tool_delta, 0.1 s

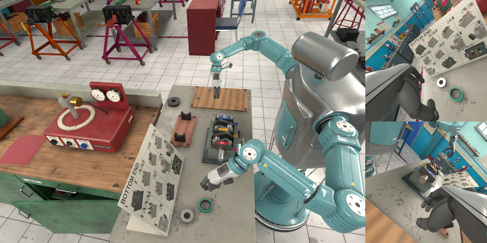R 153 811 1055, 0 100 -1, -20 -1 -98, 26, tips 15 26 124, 24 67 125, 6 68 125. L 75 736 393, 0 100 0, 97 0 26, 31, tips 16 -15 108, 16 -79 109, 6 -44 74. Base. Camera 938, -5 70 71, 100 7 0

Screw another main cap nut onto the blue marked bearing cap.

R481442520501500513499t500500500i500501500m501500500 L500500500500500500499t500500500i500500500 B500500500
